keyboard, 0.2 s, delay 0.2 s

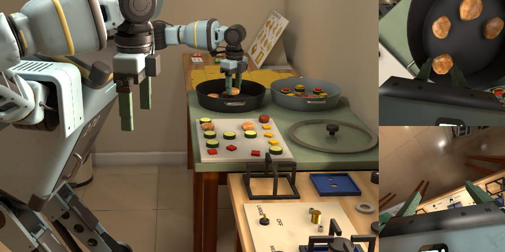R -100 318 883, 0 100 0, 19 0 98, 110. L 165 550 1780, 0 100 0, 66 0 75, 45. Base. Camera 629, 0 36 93, 100 0 0

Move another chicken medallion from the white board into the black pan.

L> f22 x1
